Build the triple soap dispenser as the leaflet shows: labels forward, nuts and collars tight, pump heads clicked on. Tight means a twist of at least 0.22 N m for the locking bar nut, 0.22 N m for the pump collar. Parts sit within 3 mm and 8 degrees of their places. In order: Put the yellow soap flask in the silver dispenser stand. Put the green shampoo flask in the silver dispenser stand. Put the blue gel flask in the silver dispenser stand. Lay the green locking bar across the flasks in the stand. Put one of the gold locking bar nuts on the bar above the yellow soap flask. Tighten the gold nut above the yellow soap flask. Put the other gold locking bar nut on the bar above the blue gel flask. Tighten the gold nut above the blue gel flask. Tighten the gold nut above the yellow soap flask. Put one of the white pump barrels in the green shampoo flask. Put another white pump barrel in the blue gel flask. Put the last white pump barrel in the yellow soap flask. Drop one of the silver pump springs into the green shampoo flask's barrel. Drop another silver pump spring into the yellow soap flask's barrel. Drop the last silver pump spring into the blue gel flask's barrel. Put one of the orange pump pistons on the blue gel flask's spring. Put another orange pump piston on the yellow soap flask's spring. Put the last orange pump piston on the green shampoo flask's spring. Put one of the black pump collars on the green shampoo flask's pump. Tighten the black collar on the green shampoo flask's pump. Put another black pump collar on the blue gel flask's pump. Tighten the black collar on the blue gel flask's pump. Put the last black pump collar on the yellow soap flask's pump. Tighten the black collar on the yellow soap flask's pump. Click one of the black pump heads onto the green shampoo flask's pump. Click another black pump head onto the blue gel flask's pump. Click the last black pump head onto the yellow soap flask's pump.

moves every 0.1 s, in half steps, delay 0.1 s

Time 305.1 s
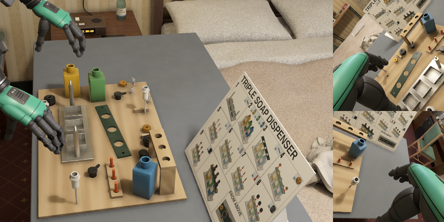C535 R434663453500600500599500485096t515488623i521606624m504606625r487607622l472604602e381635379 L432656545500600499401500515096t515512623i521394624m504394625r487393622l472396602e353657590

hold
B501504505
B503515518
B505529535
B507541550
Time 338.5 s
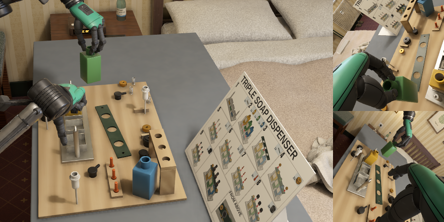C535 R447667477508596527496473596096t515488623i523606624m506606625r490540566l479539560e387664398 L447669576500600499409501542017t515470624i523440625m506435625r490457556l478458551e362658630

L485446429498440499500
L487464430498438499500
L487478430499438502500
L486500432499440502500
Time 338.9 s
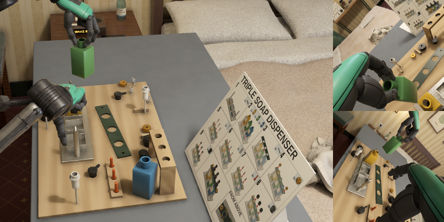C535 R447667477508596527496473596096t515488623i523606624m506606625r490540566l479539560e387664398 L444657561501600498400501499017t515470624i523440625m506435625r490457556l478458551e371648622

L486520435500444500500e540466444
L488544440500450500500e528460449
Re500494500 L489562447500456500500e517454455
L491574457500464500500e509462464
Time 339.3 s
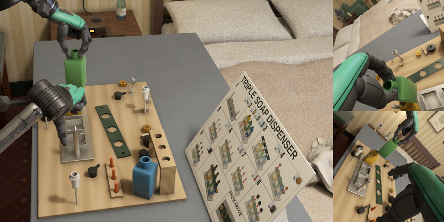C535 R447667477508596527496473596096t515488623i523606624m506606625r490540566l479539560e387664398 L441662547501600499409501459017t515470624i523440625m506435625r490457556l478458551e379640611

L491588469499470502500e517494471
L496580478500478500500e520512479
Re500500500 L498566486500486500500e518516487
L497550492
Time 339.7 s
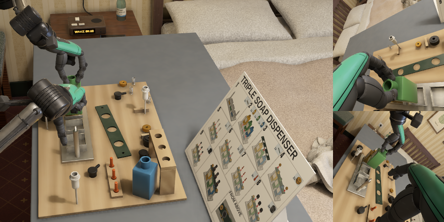C535 R447667477508596527496473596096t515488623i523606624m506606625r490540566l479539560e387663398 L439679540502600499420501440017t515470624i523440625m506435625r490457556l478458551e382637604

L497534496
L498514499
hold
L500500500
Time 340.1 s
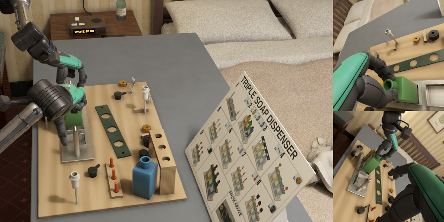C535 R447667477508596527496473596096t515488623i523606624m506606625r490540566l479539560e387664398 L439687539501600499422500438017t515470624i523440625m506435625r490457556l478458551e384640603

hold
hold
L500502500502498501500
L501506498506496501500e505488487
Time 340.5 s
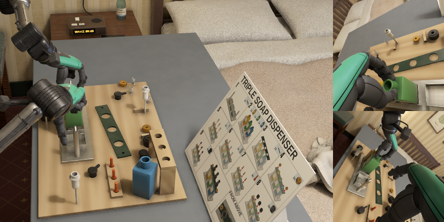C535 R447667477508596527496473596096t515488623i523606624m506606625r490540566l479539560e387664398 L439687539501600499422500438017t515470624i523440625m506435625r490457556l478458551e384640603

L501508498507498499500
L501508498e498484490
L498512499e499490493
L500510500e498494499
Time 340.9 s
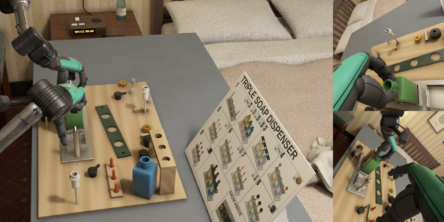C535 R447667477508596527496473596096t515488623i523606624m506606625r490540566l479539560e387663398 L439689539501600503423503437017t515470624i523440625m506435625r490457556l478458551e385638601

L500512500
L499510502
L497512501
L500510500
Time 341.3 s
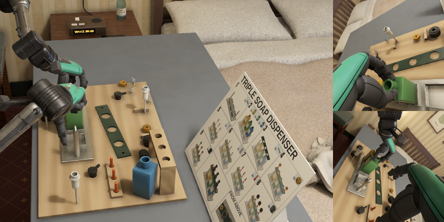C535 R447667477508596527496473596096t515488623i523606624m506606625r490540566l479539560e387663398 L439691539501600503423503437017t515470624i523440625m506435625r490457556l478458551e385637601

L500510500
L500510500
L500510500
L500510500
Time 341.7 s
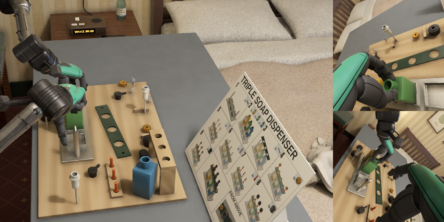C535 R447667477508596527496473596096t515488623i523606624m506606625r490540566l479539560e387663398 L439694539501600503423503437017t515470624i523440625m506435625r490457556l478458551e385639601

L500508500
hold
hold
L500502500t500492498i500503499m500505498
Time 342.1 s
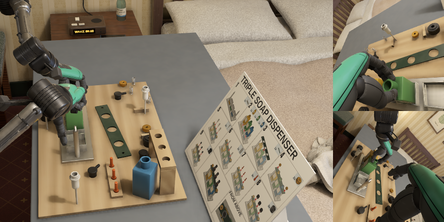C535 R447667477508596527496473596096t515488623i523606624m506606625r490540566l479539560e387663398 L439695539501600502423503437018t515471624i524440625m506435625r490457556l478458551e385639601

Lt499500500i500501500m500501500
Lt500501500i500499500m500499500
Lt500501500i500498500m500498500
Lt500501500i500497500m500498500
Lt500502500i500497500m500497500
Lt500505500i500492500m500495500r500501502l500500502
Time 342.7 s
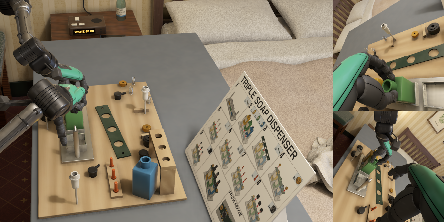C535 R447667477508596527496473596096t515488623i523606624m506606625r490540566l479539560e387663398 L440695539501600502423503437022t515473624i524438625m506433625r490457556l478458551e385639601

Lm500498500r500502506l500501503
Lt500502500r500501505l501503504
Li500498500r500501503l501502505
Lr500500502l500500503
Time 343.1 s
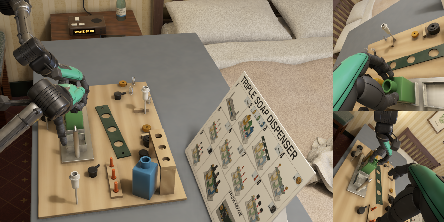C535 R447667477508596527496473596096t515488623i523606624m506606625r490540566l479539560e387663398 L439695539501600502423503437031t515477624i524431625m506430625r490459561l479461555e385639601

Lr500500502l500500503
Lr500500502
Lr500500502
Lr500500502l500500501
R502500501500504500500t500505501i500491501m500494500 L500494500
R504502500499510502500t500511501i500486501m500489500 L500482500r500501501
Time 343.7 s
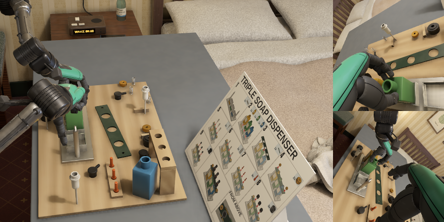C535 R447667477508596527496473596096t515488623i523605624m506606625r490540566l479539560e387663398 L439695539501600503423503437031t515477624i524430625m506430625r490459565l478461559e385639601

R509504500498520504500t500511501i501486500m500488500 L498466504500502500500r500501501
R518508500495534504500t500513500i501489500m500488500 L495452509502506501500
R524510501495546506500t500512500i500488500m500488500 L489446521503518499500
R528512503496554507500t500512500i500487500m500488500 L484444535504532497500e457482552
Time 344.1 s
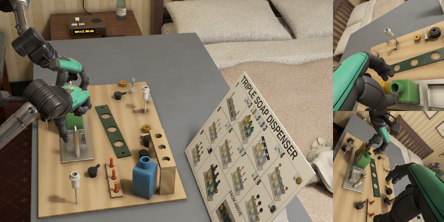C535 R450669477510597523515475596071t515503624i524587625m506591625r490540566l479539560e385663397 L439688540501600503420503440031t515477624i524430625m506430625r490460566l478461559e384637602

R530512502498560508500t500512500i500489500m500488500 L481454551505544496500e439488574
R532514503498564508500t500511500i500495500m500490500 L476468564505556494500
R532512503498564508500t500503500i500498500m500495500 L473478574505564491500
R532516503500564509500t500502500i500499500m500497500 L471488577504566493500
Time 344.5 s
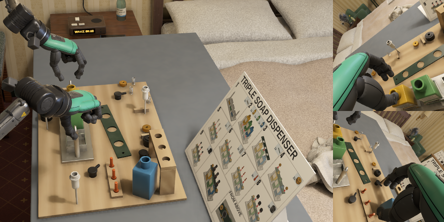C535 R457672477513598517556479580043t515517624i524575625m506576625r490540566l479539560e383662396 L435679551507600505405508471031t515477624i524430625m506430625r490460566l478461559e372635617

R535514502500562509500t500501500i500498500 L471486577502566492500
R536516500502562510500t500510498i499494499m500494498r500501498l500501498 L472486576502566492500
R536516500503564508500t500501500i500499500m500499500r500501500l500501500 L473486578500566491500
R536514500503564508500t500499500i500502500 L473488578500566491500
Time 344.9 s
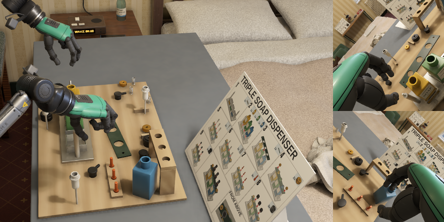C535 R465675477512599512587484547034t515522624i523571625m506572624r490540565l479539559e387662398 L430676568515599502403515519031t515477624i524430625m506430625r490460566l478461559e347647635

R534514500503564508500t500497501r500500501l500499501 L474488581497566492500
R534516500505564507500 L476488582497568492500
R536516500506564505500 L477488580495566493500
R536516500506564505500 L478492578495566493500
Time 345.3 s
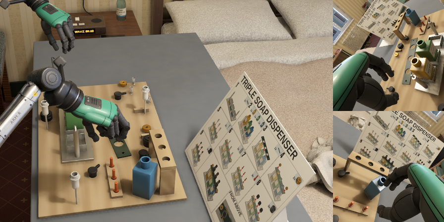C535 R472678477511599511599488502039t515520624i524574625m506574625r490541566l479539560e396663404 L424673584521598493424521562031t515477624i524430625m506430625r490460566l478461559e327656641

R534516500507564504500e542498544 L479498572494562495500
R534516500507562504500e542496549 L481508562493554496500
R534516500508562502500e542500553 L487514547495542497500
R534516500510564503500e540502554 L493518530496528498500
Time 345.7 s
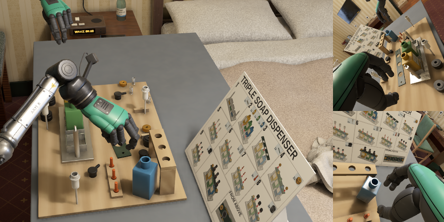C535 R479681477514598511590492457039t515520624i524574625m506574625r490541566l479539560e404664414 L420674598520596480456527586031t515477624i524430625m506430625r490460566l478461559e323658641

R532516499509564500500 L496516516497516501500
R532514499509562500500
R530514499508558497500
R525512499506550496500
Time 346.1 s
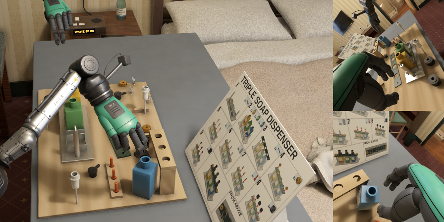C535 R487685477519598511561497421039t515520624i524574625m506574625r490541566l479539560e412664425 L420676602518596477465528589031t515477624i524430625m506430625r490460566l478461559e325659641

R521510499504540497500
R513506500503528499500
R506504501501516498500
hold
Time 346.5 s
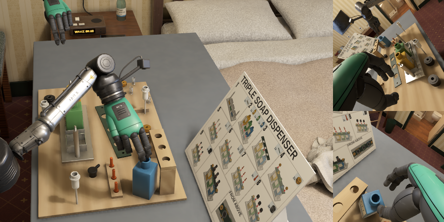C535 R491687477523597509538499408039t515520624i524574625m506574625r490541566l479539560e416665435 L420676601518596477465528589031t515477624i524430625m506430625r490460566l478461559e325659641

hold
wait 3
R501498498
hold
hold
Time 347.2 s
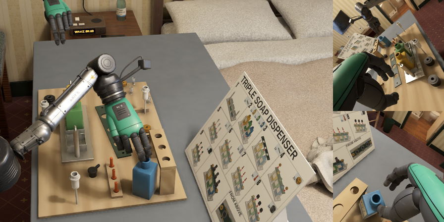C535 R491687477523597508537499407039t515520624i524574625m506574625r490541566l479539560e417665435 L420676601518596477465528589031t515477624i524430625m506430625r490460566l478461559e325659641

hold
R504512502t500501500i500498500m500499500
R509526505502498501500
R512538506t500501500i500499500e499510502
R512542506e500510504
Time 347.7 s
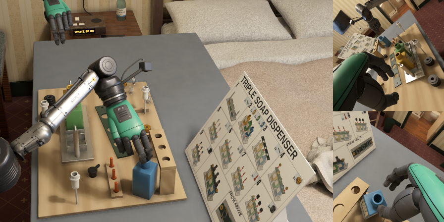C535 R492689477523597509538499407038t515520624i524573625m506573625r490541566l479539560e417666436 L419676601518596477465528589031t515477624i524430625m506430625r490460566l478461559e325659641

R508534506
R504524505
R504512502
hold
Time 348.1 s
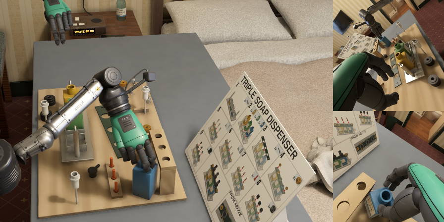C535 R494697478523597509538500408037t515521624i524573625m506573625r490541566l479539560e417668437 L420676601518596477465528589031t515477624i524430625m506430625r490460566l478461559e325658641

hold
Rt500503500i500498500m500497500
Rt500505500i500496500m500495500
Rt500505500i500496500
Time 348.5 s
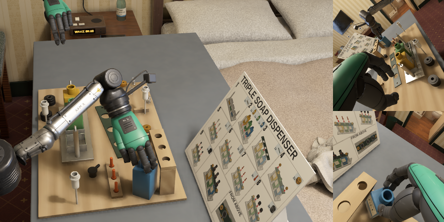C535 R494697478523597509538500408034t515522625i524572625m506571625r490541566l479539560e417669437 L420676601518596477465528589031t515477624i524430625m506430625r490460566l478461559e325658641

Rt500505500i500496500m500495500
Rt500504500i500496500m500495500
Rt500504500i500496500m500495500
Rt499500500i500496500m501500500
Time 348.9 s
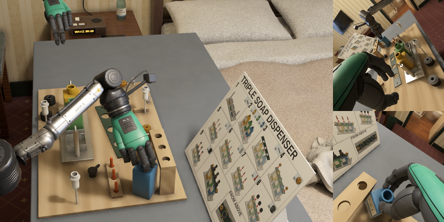C535 R494697478523597509538500408023t515527625i524566625m506565626r490541566l479539560e417669437 L420676601518596477465528589031t515477624i524430625m506430625r490460566l478461559e325658641

Ri500496500
Ri500496500
Rt500502499i500501500m500499499
Rt501509498i500498499m499496499r500500499l500501499
Rt501514496i499496498m499494498r500500497l501500497
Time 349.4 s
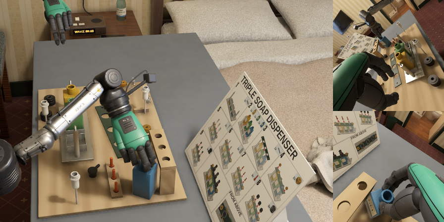C535 R494697478523597509538500408023t515527625i524563625m507566625r490541566l479539560e417669437 L420676601518596477465528589031t515477624i524430625m506430625r490460566l478461559e325658641

Rt501513497i499494498m500493498l501501497
Rr500500497
Rr500500497l501500498
Rt501512497r500500497l500500498
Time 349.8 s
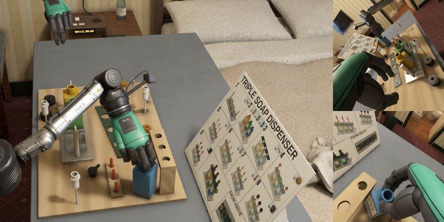C535 R494697478523597509538500408020t515529624i524563625m506565625r490541563l479540557e417669437 L420676601518596477465528589031t515477624i524430625m506430625r490460566l478461559e325658641

Ri499494498m499493497r500500497l500500498
R498498499t501513496r500500497l500500498
R496490498l500501498
R495482497t501514496r500501497l500501498
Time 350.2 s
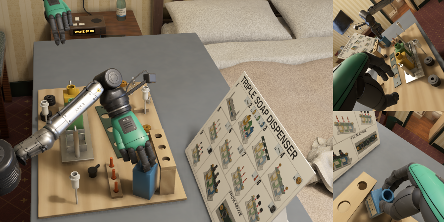C535 R494697478523597509538500408019t515529624i524563625m506565625r490540559l479540554e417669437 L420676601518596477465528589031t515477624i524430625m506430625r490460566l478461559e325658641

R492466498i499493498m500493497l500501498
R489454499500498500500
R482444504500490500500t501515496m500492497r499501499l500501499
R477442510500480500500
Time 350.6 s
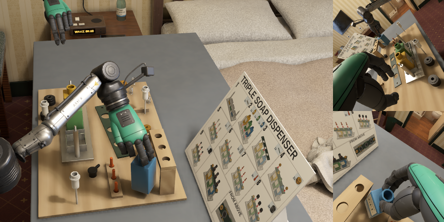C535 R493691478523597509538500408019t515529624i524562625m506565625r491541557l478541551e417666436 L420676601518596477465528589031t515477624i524430625m506430625r490460566l478461559e325658641

R469448520500466500500r499502499e491480473
R461458532500454500500t501516495e486484466
R455464540500442500500
R450468544502436501500
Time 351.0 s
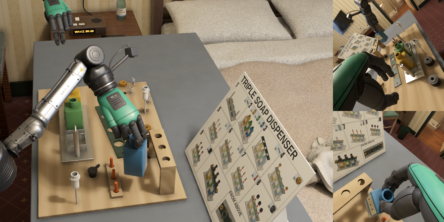C535 R486680483521597514559499419019t515530624i524562625m506565625r490543556l478542551e415663431 L420676601518596477465528589031t515477624i524430625m506430625r490460566l478461559e325659641

R449474546502434501500
R451474547500432500500
R451474547500432500500
R451474547502434501500e489496478
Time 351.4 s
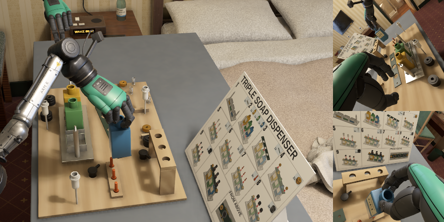C535 R476674493512597522589499455019t515530624i524563625m506565625r490543556l478542551e412663424 L420676601518596477465528589031t515477624i524430625m506430625r490460566l478461559e325658641

R451472547502434501500e490494484
R451472547502432501500
R450472549502432501500
R450476549502432501500
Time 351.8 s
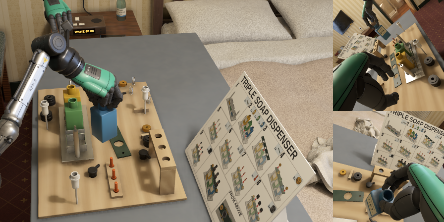C535 R465669503500597525600500503019t515530624i524563625m506565625r490543556l478542551e410662421 L420676601518596477465528589031t515477624i524430625m506430625r490460566l478461559e325658641

R453478548500434500500
R453486548500434500500
R453498548502434501500
R454510546502436501500
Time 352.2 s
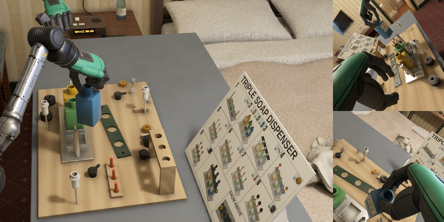C535 R454665513488597521587500549019t515530624i524563625m506565625r490543556l478542551e411663424 L420676601518596477465528589031t515477624i524430625m506430625r490460566l478461559e325658641

R459528540502444501500e509518518
R467544533502456501500
R478560520501470503500
R487570511500484500500
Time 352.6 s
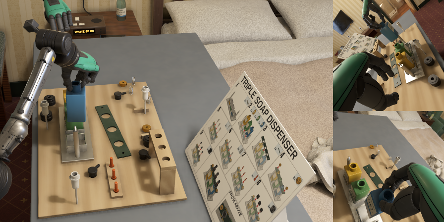C535 R445670521480597515560500580019t515530624i524563625m506565625r490543556l478542551e413667428 L420676601518596477465528589031t515477624i524430625m506430625r490460566l478461559e325658641

R495570502500494500500
R496560498
R498542499
R500528500
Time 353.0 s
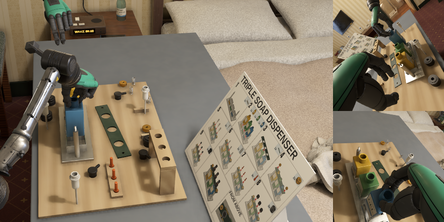C535 R443684523479597513553500585019t515530624i524563625m506565625r490543556l478542551e411674426 L420676601518596477465528589031t515477624i524430625m506430625r490460566l478461559e325658641

hold
Rt500515496i498492498
R500498500
hold
